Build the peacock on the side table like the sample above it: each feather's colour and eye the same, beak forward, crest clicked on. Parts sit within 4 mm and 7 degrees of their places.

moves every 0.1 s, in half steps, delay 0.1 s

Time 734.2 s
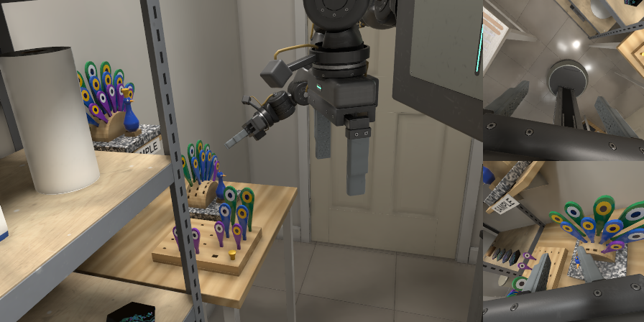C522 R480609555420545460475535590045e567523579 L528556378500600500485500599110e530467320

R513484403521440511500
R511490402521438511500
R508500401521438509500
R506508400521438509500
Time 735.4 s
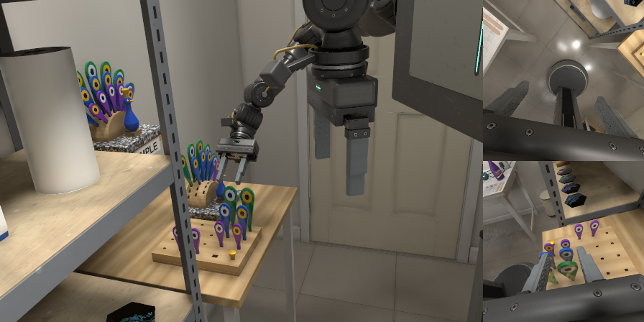C522 R482619508472557423406500534045e551536572 L528556378500600500485500599110e530467320

R502500499500500500500
hold
hold
hold
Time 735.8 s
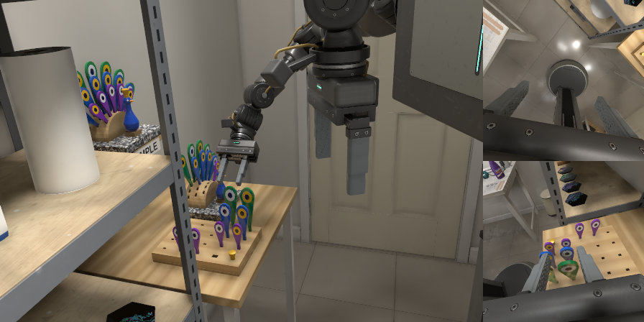C522 R482619508472558423406500534045e551536572 L528556378500600500485500599110e530467320

R498516501
R498532501
R500542500e484522487
R500542500
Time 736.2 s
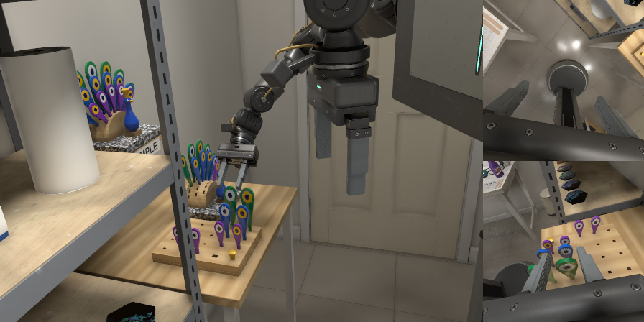C522 R482624508472557423406500534045e550539570 L529556378500600500485500599110e530467320

R500534500
R500524500
R500512500
hold
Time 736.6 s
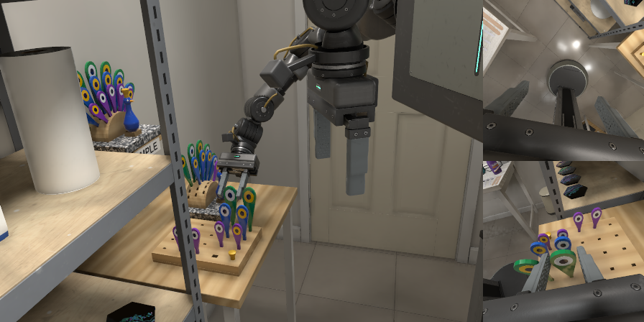C522 R481629508472557423406500534045e548543568 L528556378500600500485500599110e530467320

hold
R500500500500500500460
R500500500500500500460
R500500500500500500460
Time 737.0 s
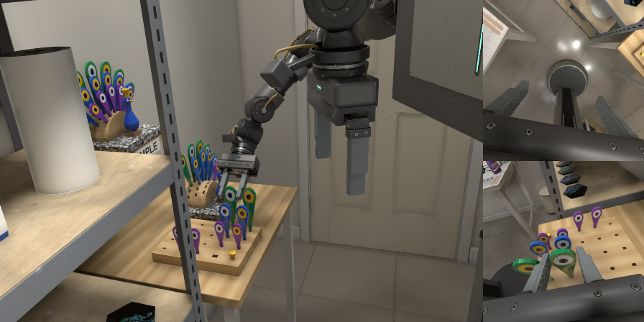C522 R481629508472557423406500534039e548543568 L528556378500600500485500599110e530467320

R500500500500500500490
R500500500500500500490
R500500500500500500490
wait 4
R500474500
R499448498500502500500
R494424500505512502500
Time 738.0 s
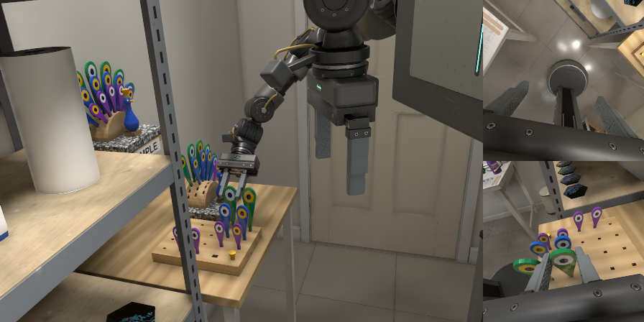C522 R481626508472557423406500534038e549539570 L528556378500600500485500599110e530467320

R485418501513526506500
R470422505521542509500
R459438509524550513500
R450454514525556514500
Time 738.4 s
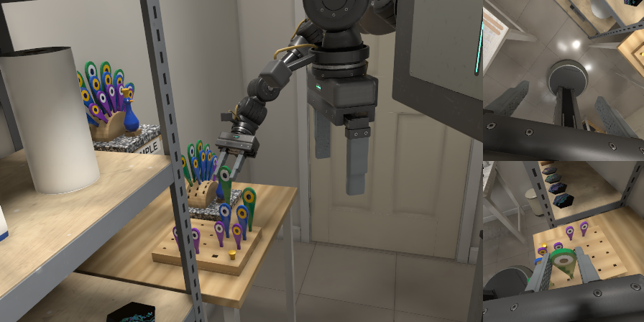C522 R477611509454563438416491553038e556529575 L529556378500600500485500599110e530467320

R445466518526558514500
R444480521526556514500
R443492523528556513500
R440504529528558513500
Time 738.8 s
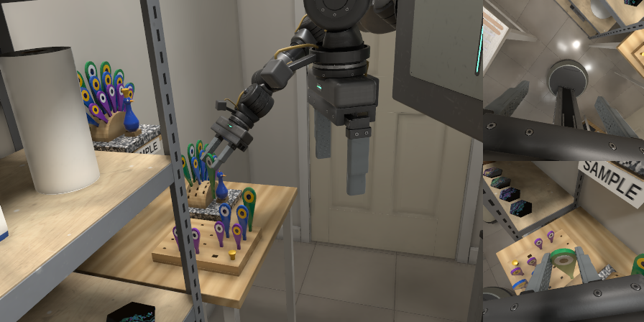C522 R466605513430566473444472578038e553532573 L528556378500600500485500599110e530467320

R439512531528558513500
R434520535528556513500e439570444
R433528538528556513500e433570433
R431536545528558513500
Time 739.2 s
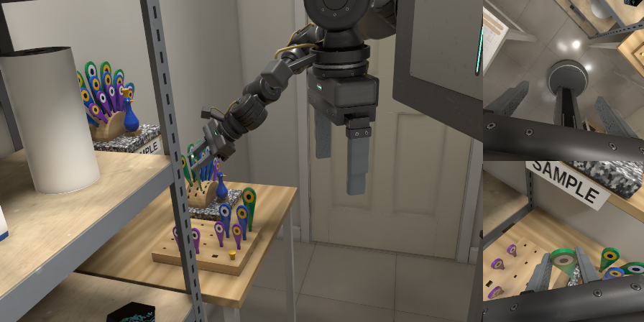C522 R453607520422560516481453586038e541545563 L529556378500600500485500599110e530467320

R431542551528556513500
R440542550525548510500
R447538547522540509500
R465532538515528507500
